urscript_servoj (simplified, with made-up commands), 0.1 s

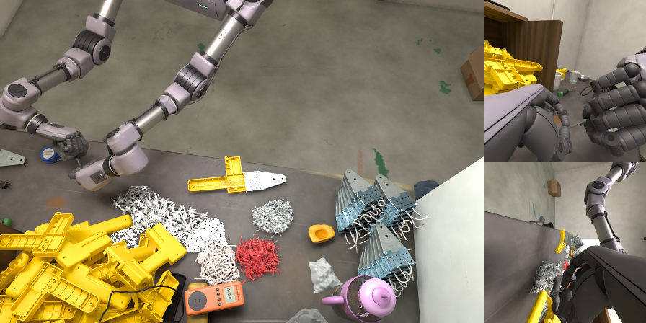R joints 54 2 58 65 -100 -129, 682 -89 140, 53 55 -64, -67 74 9, 0, tips 15 37 108, 21 53 110, 5 44 66, -12 41 59, -27 39 53. L joints 50 -17 54 36 -64 2, 697 -77 112, -15 -72 -68, -95 30 -11, 0, tips 15 -39 108, 21 -51 109, 5 -45 64, -12 -42 58, -28 -40 52. Torso joints 343. Base. Camera 898 546 1132, -40 -15 -91, -42 91 3
right: servoj([0.9488, 0.0331, 1.0135, 1.1410, -1.7431, -2.2485])
right: rq_move(255)
right: set_thumb([0.015, 0.037, 0.108])
right: set_index([0.021, 0.053, 0.110])
right: set_middle([0.005, 0.044, 0.066])
right: set_ring([-0.012, 0.041, 0.059])
right: set_little([-0.027, 0.039, 0.053])
left: servoj([0.8686, -0.2931, 0.9434, 0.6345, -1.1187, 0.0336])
left: rq_move(255)
left: set_thumb([0.015, -0.039, 0.108])
left: set_index([0.021, -0.051, 0.109])
left: set_middle([0.005, -0.045, 0.064])
left: set_ring([-0.012, -0.042, 0.058])
left: set_little([-0.028, -0.040, 0.052])
set_torso([0.343])
set_base([0.000, 0.000, 0.0000])

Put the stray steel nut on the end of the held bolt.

right: servoj([0.9620, 0.0291, 0.9924, 1.1303, -1.7553, -2.2601])
right: set_thumb([0.016, 0.040, 0.107])
right: set_index([0.021, 0.051, 0.108])
right: set_middle([0.005, 0.044, 0.067])
right: set_ring([-0.011, 0.041, 0.059])
left: servoj([0.8701, -0.2924, 0.9417, 0.6350, -1.1191, 0.0331])
left: set_thumb([0.016, -0.042, 0.107])
left: set_index([0.021, -0.048, 0.107])
left: set_little([-0.027, -0.040, 0.052])
set_base([0.000, 0.000, -0.0006])
